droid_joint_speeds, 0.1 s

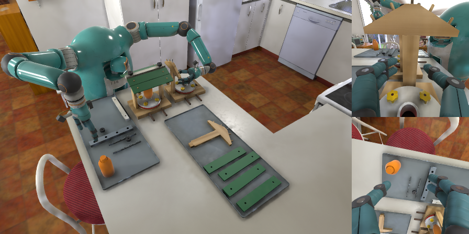R joints 127 83 -110 79 -64 92 21, 492 -424 217, -1 -1 -100, -100 9 1, 78, tips 0 -51 146, 12 45 147, -12 44 147. L joints 93 66 -118 70 19 98 139, 429 212 116, -39 -92 -2, -92 39 -2, 55, tips 0 37 146, 12 -35 147, -12 -36 147. Torso joints 470. Base. Camera 1149 -666 874, -47 55 -69, 77 64 0

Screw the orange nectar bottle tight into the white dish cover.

[-0.59, -0.56, 0.12, -0.93, 0.13, -0.18, -1.08, 0.42, 0.000, -0.067, -0.010, 0.000, 0.000, 0.000, 0.000, -0.013, 0.000, 0.39, 0.46, 0.08, 0.22, -0.69, -0.17, -0.59, 0.56, 0.000, 0.000, 0.000, 0.000, 0.000, 0.000, 0.000, 0.000, 0.000, 0.001, 0.000, 0.000, 0.00]
